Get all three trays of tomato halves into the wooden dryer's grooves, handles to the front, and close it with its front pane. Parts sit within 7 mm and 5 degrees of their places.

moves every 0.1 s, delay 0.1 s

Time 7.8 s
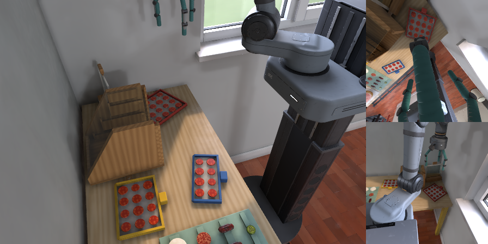C542 R493592479500600500469500595128e546509455

hold
B500504500
B500516500
B500531500
B499545500
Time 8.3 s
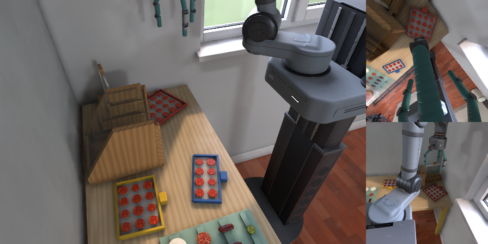C542 R494592476500600499469501595128e547509453

B499554500
B500557500
B500555500
B499549500
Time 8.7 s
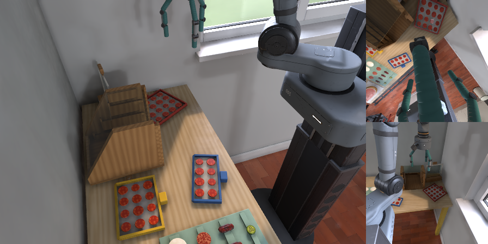C542 R502591452500600500469500595128e554509432

B499539500
B500525500
B500510500
hold
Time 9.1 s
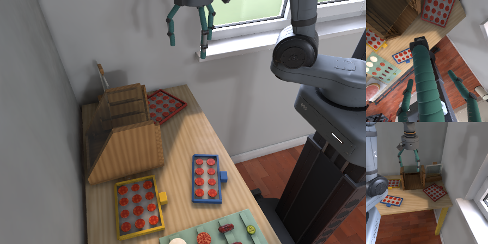C542 R507591437499600501469499595128e559509415

hold
hold
hold
hold
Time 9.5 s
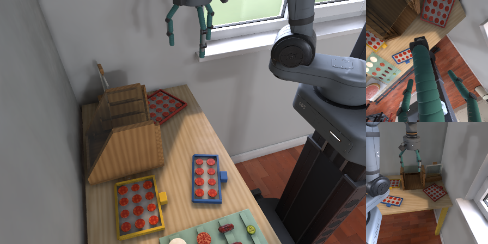C542 R506592439500600500469500595128e559509415

hold
hold
hold
hold
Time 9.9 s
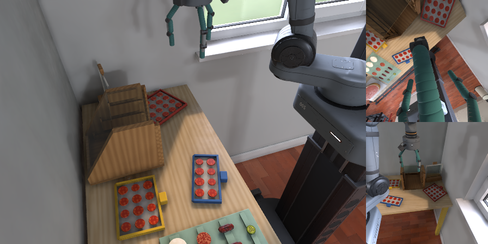C542 R506592439500600500469500595128e559509415

hold
R500502500
R500506501e500506500
R500511500e500512500
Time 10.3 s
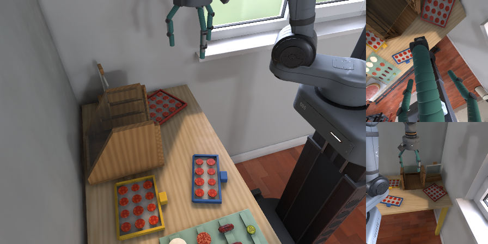C542 R506592439500600500469500595128e559509415

R500515499e500516500
R500518500e500518500
R500522500e500520500
R500525500e499521500
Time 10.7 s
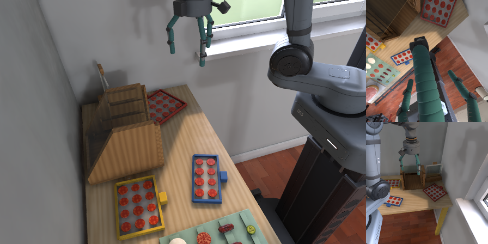C542 R506600439500600500469500595128e559515415

R500524500e499521500
R500521500e500521500
R500521500e500521500
R500521500e500521500
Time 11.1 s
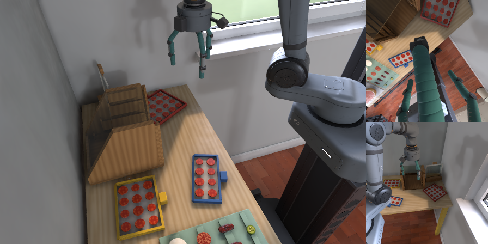C542 R506610438500600500469500595128e559525415

R500521500e500521500
R500520500e500521500
R500520500e500521500
R500521500e500521500
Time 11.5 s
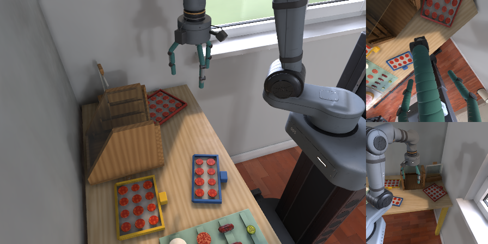C542 R506619438500600500469500595128e559534415

R500521500e500521500
R500521500e500521500
R500520500e500521500
R500520500e500521500
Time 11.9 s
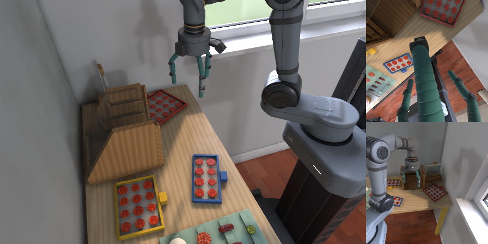C542 R506629438500600500469500595128e559543415

R500521500e500521500
R500520500e500521500
R500520500e500521500
R500521500e500521500
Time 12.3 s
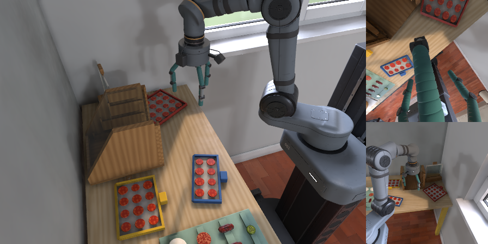C542 R506638438500600500469500595128e559553415

R500522500e500521500
R500521500e500521500
R500520500e500521500
R500520500e500521500
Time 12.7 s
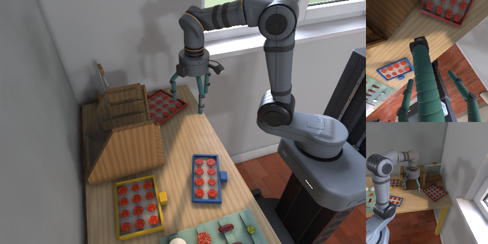C542 R506647438500600500469500595128e559562415

R500521500e500521500
R500521500e500521500
R500519500e500521500
R500516500e501521500
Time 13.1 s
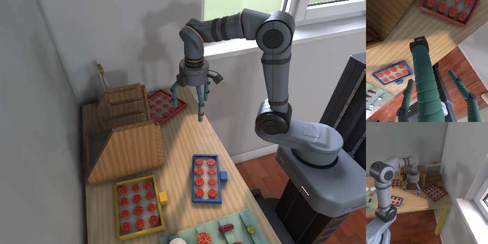C542 R506656438500600500469500595128e559571415

R500512500e501517500
R500508500e500510500
Re500504500
hold
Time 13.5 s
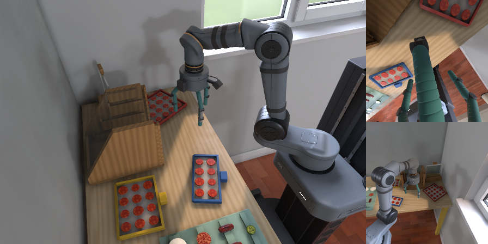C542 R506661438500600500469500595128e559578415

hold
R498502503501498500460
R496502505501497500460
R491503510502494500460
R487504515504490500460
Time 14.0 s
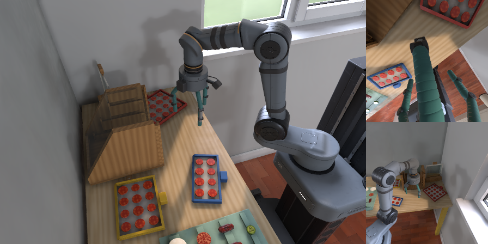C542 R505661439500600501467499594124e559579415

R483505519506487500460
R479505523507485501460
R477506525507483501460
R477506526507483501462
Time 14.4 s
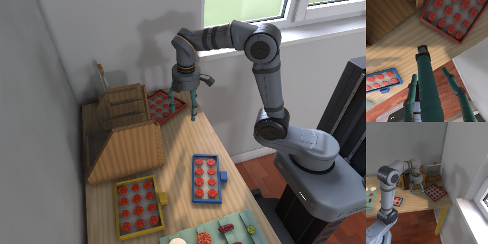C542 R498663448499600508450492586090e552581418

R477506526508483501500
R477506526508482501500
R476506525507482501500
R476505526507483501500
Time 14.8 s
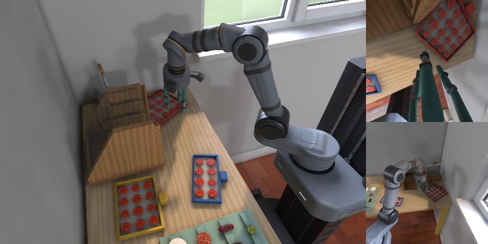C542 R488666459495598518429484568053e545584422

R476505527508483502500
R477506526508482502500
R477506525508482501500
R476505525507483501500
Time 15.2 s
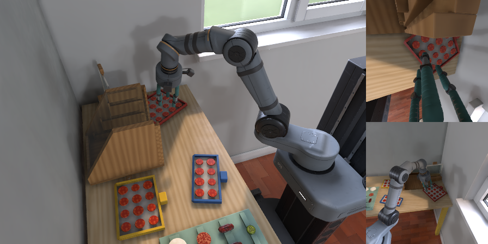C542 R478668470488596527414476545052e539588427

R476505526507483501500
R476506526508483502500
R476506526508483502500
R476505525507482501500
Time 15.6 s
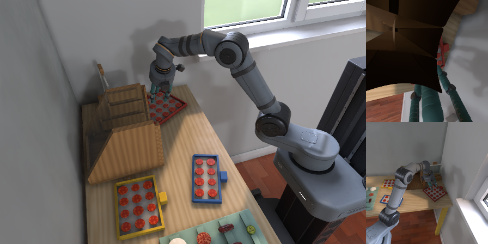C542 R467671482479592533406472518052e534592432

R476505525507482501500
R476505525508483501500
R476505525508483502500
R477505524507483502500
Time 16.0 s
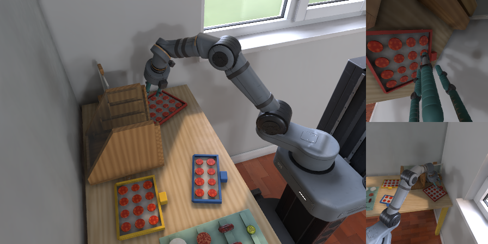C542 R457673492470588536405472490052e530599439

R481504521506486501500
R485503516504489501500
R489502510503492501500
R494501507502495501500
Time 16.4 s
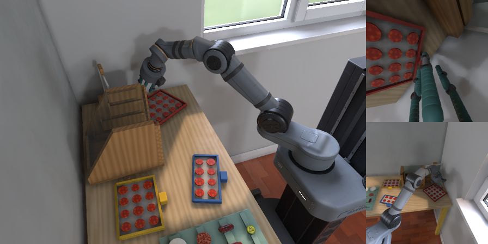C542 R448675501461585536410473467052e527606445

R496500502501498501500
hold
R500500500
hold
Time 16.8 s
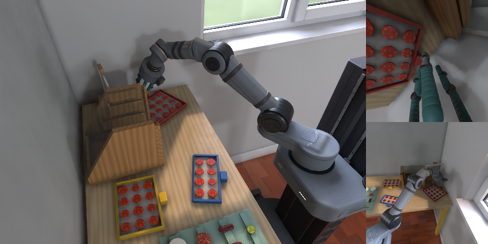C542 R446676503459584536411473462052e527607447

hold
hold
R500502500
R501504501
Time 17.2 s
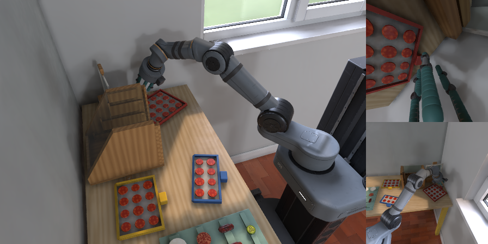C542 R446676503459584536411473463052e527607447

R501508503
R501510504500501500500
R500512503
R498511503
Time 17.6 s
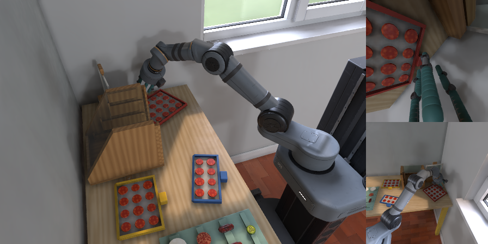C542 R447679504459584536411473463052e526608447

R498510503
R498510503
R499507502
R499504501
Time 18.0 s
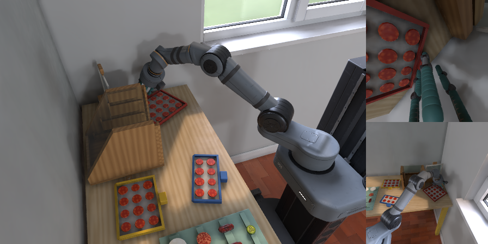C542 R446684505460584536411473463052e525610449

hold
hold
R500500500501500500460
R500500500501500500460
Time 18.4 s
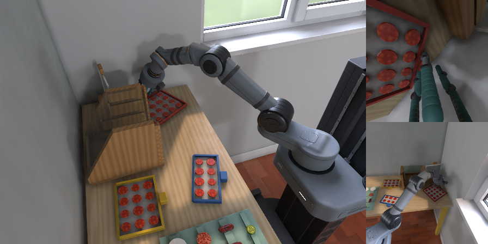C542 R446684506459584536411473463052e525611449

R500500499500500500460
R500500500500500500460
R500500500500500500490
R500500500500500500490
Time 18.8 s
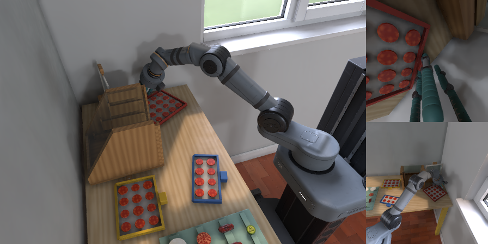C542 R446685505459584537411473463043e525611448

R500500500500500500490
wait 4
R503500500
R507500501500501500500
R515500501500504500500
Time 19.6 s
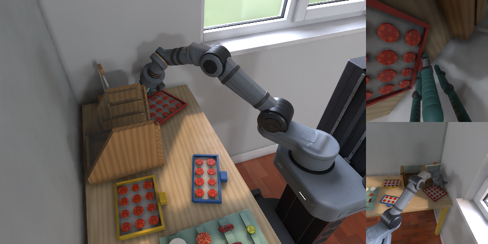C542 R446685505459584537411473463043e525610448

R522500502500506499500
R528499501499508499500
R530499500499510499500
R529499499499512499500
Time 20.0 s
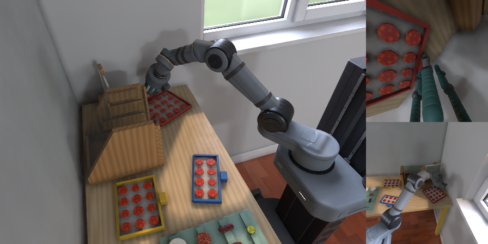C542 R454685506462583540408472471043e530604447

R527499499500513499500
R526500498500513499500
R525500498500513499500
R523499497500514499500
